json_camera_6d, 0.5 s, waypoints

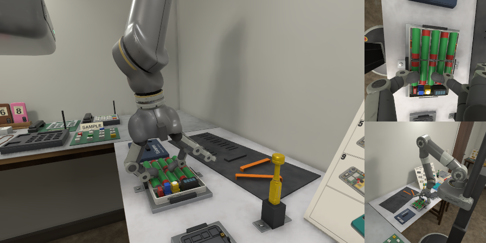R -46 126 471, 11 91 39, 91 -25 33, 23, tips 0 -24 156, 30 122 160, 0 23 160, -30 123 158. Camera 270, -3 -97 -24
{"arm": {"position": [-0.046, 0.126, 0.471], "rotation": [-0.404, -0.321, 0.856, 0.908, -0.253, 0.334], "gripper": 0.023, "thumb": [0.000, -0.024, 0.156], "index": [0.030, 0.122, 0.160], "middle": [0.000, 0.023, 0.160], "ring": [-0.030, 0.123, 0.158]}}

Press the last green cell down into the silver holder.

{"arm": {"position": [-0.046, 0.136, 0.474], "rotation": [-0.406, -0.322, 0.855, 0.907, -0.257, 0.334], "gripper": 0.026, "thumb": [0.000, -0.027, 0.160], "index": [0.030, 0.126, 0.156], "middle": [0.000, 0.023, 0.160], "ring": [-0.030, 0.125, 0.156]}}
